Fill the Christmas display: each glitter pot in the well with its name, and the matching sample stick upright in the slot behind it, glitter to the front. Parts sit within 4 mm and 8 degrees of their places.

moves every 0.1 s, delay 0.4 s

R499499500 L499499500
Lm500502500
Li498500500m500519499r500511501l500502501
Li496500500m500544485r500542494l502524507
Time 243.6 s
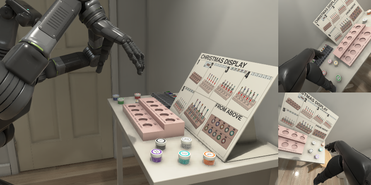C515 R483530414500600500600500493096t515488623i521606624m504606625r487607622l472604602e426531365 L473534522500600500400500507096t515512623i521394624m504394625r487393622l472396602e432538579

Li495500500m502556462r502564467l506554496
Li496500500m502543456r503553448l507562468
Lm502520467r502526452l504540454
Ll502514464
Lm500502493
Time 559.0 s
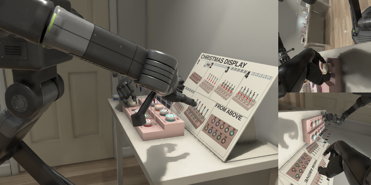C515 R529549403577550540454499589025t515519625i515574626m506544574r490541566l479539560e438490345 L488582501543585471556500583023t514479624i514427625m507455563r490457556l478458551e446522599

L498493502t501501500m500500505l500501503
L496487504t501503500i501498500r500500504l500500502
L493479508499501499500
L489476515499502499500m500500501r500500502l500500502
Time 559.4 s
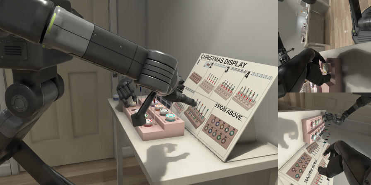C515 R529549403577550540454499589025t515519625i515574626m506544574r490541566l479539560e438490345 L488582501543585471556500583024t514480624i514426625m507457570r490460561l479460556e446522599

L485479526499503498500
L482485536498504497500r500500501
L479492544497505497500
L477498549497505497500l501500501
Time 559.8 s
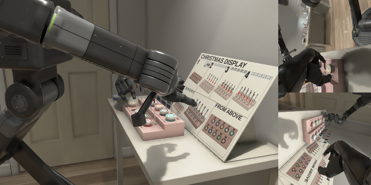C515 R529549403577550540454499589025t515519625i515574626m506544574r490541566l479539560e438490345 L485574504544585470557500582027t515482624i515424625m507457573r490460565l478460558e443516602

L477502552498505497500
L478505552498505497500
L480508550497505497500
L482512544497504497500
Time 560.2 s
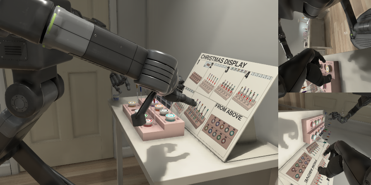C515 R528549403577550540454499589025t515519625i515574626m506544574r490541566l479539560e438490345 L478570518545582465561500579028t515483624i515424625m507457574r490460566l478461559e433501608

L486516534498504497500
L489519524499504498500
L494517513499503499500
L497512506
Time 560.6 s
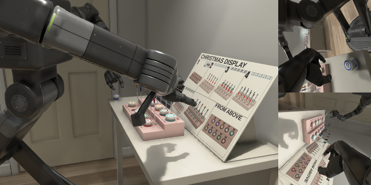C515 R528549403577550540454499589025t515519625i515574626m506544574r490541566l479539560e438490345 L469573539546579459566500575028t515483624i515424625m507457574r490460566l479461560e423480609

L499506502
hold
hold
L501503499
